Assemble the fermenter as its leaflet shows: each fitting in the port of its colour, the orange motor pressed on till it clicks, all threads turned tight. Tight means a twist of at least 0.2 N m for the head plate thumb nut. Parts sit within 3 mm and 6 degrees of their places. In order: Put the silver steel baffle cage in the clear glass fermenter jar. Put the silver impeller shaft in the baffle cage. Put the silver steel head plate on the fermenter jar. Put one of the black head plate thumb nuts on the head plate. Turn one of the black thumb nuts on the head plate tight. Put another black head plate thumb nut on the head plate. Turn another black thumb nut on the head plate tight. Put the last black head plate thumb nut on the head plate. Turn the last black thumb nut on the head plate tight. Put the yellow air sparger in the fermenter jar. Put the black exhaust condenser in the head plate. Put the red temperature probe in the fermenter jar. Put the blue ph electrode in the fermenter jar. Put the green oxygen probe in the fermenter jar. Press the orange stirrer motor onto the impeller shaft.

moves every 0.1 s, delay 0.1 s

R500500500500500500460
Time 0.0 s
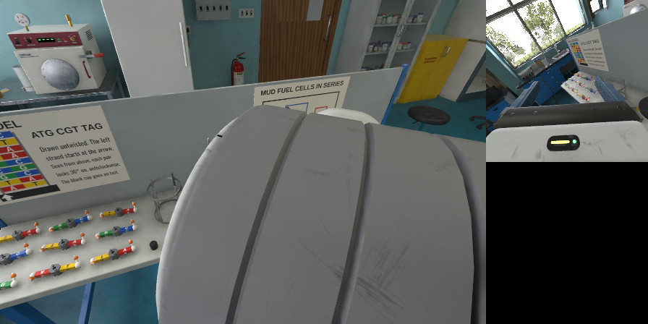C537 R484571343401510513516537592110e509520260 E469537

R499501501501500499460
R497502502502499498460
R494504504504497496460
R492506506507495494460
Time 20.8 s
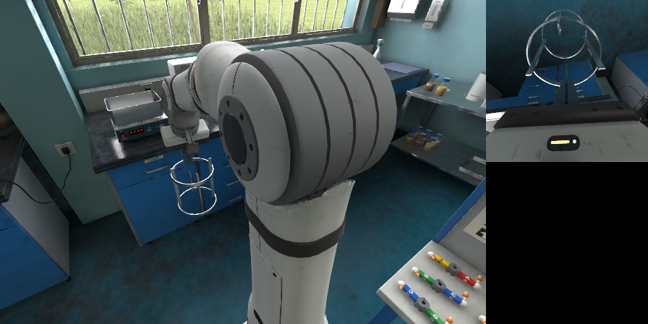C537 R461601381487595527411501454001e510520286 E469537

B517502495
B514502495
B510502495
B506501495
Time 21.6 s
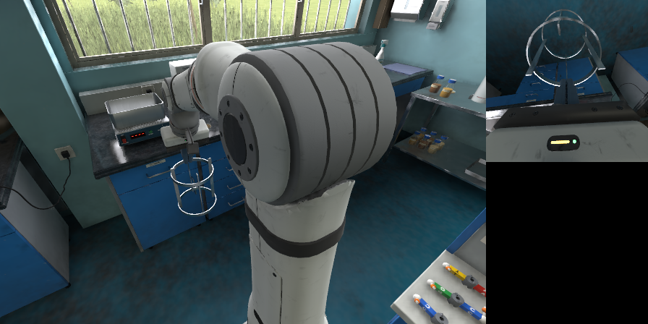C537 R461600381487595527411501454001e510520285 E469537

R500500501 B516501466
R501500501 B521500455
B525499442
B529498431
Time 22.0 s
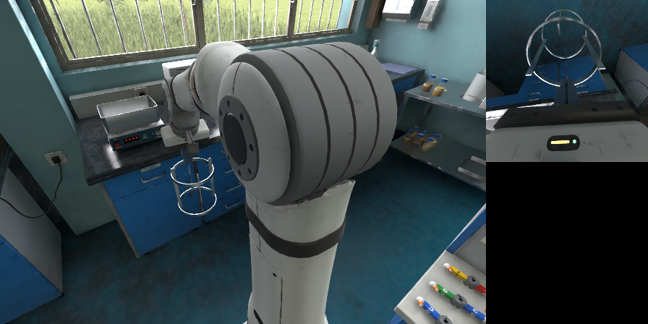C537 R461600381487595527411501454001e510520286 E469537

B534497421
R501499501 B539496413
B542495404
B544493396
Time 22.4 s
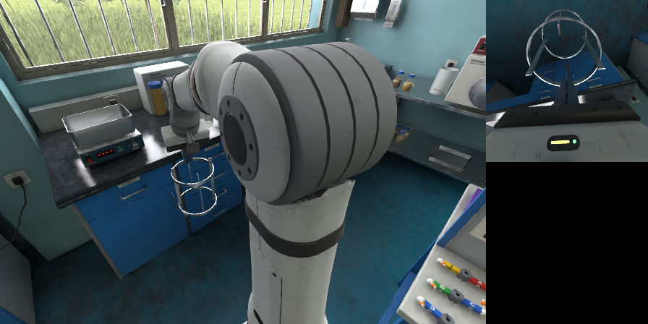C537 R461600381487595527411500454001e510520287 E469537

R501499499 B548490390
B551488392
B551490393
B555486394
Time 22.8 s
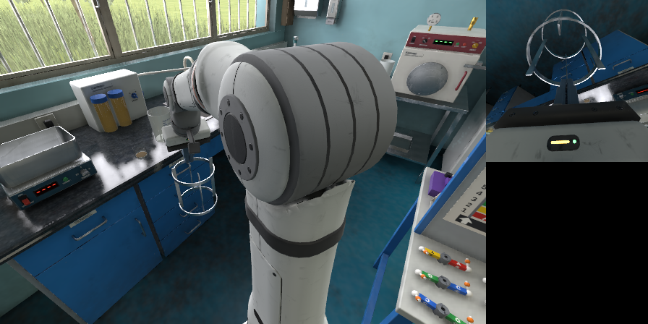C537 R462601381487596526411500454001e510520287 E469537

B559482403
B557488410
B558486412
B561480420
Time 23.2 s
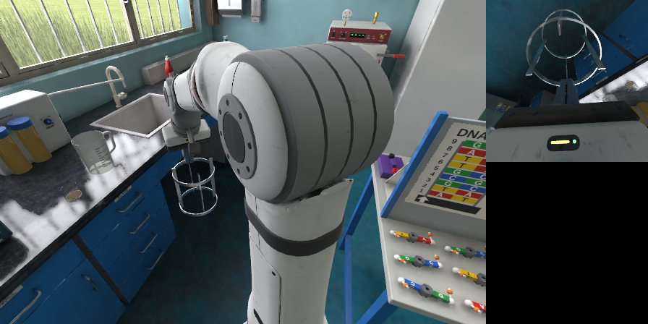C537 R462600382487595527411501454001e511519291 E469537

R502504508 B557483415
B557482411
B559476421
B556477416
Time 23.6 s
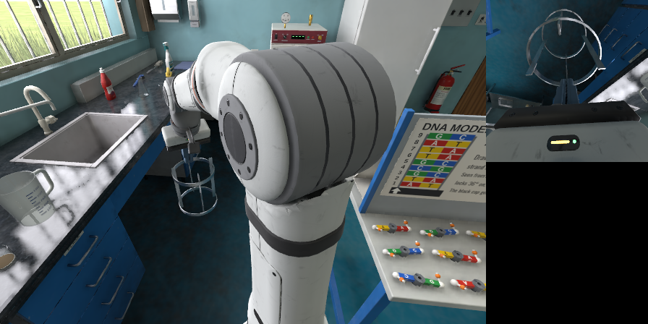C537 R462600381487595527411501454001e510520289 E469537

B553477414
B553472424
B550472426
B545473424
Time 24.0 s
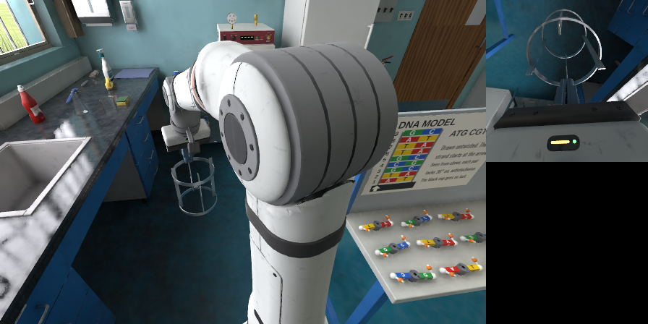C538 R461601381487596526411500454001e509520285 E469537

B544468436
B539467441
B533468442
B531464454
